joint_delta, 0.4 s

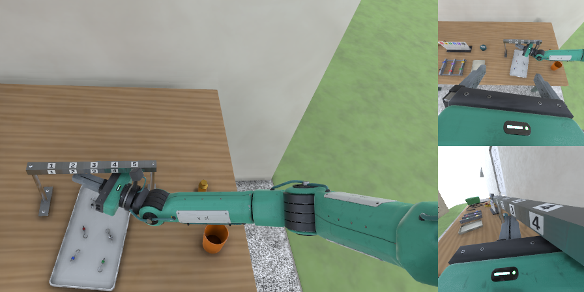R joints 29 26 -49 58 -123 -29 -14, 774 -244 122, 96 25 9, 25 -97 1, 1. L joints 46 34 -34 125 -121 80 2, 566 88 459, 49 -60 -63, -83 -54 -14, 110. Torso joints 837. Camera 327 65 902, 21 -61 -77, -85 -50 16

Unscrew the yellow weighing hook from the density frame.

R425314757496632459110499 L500499499498500499498500
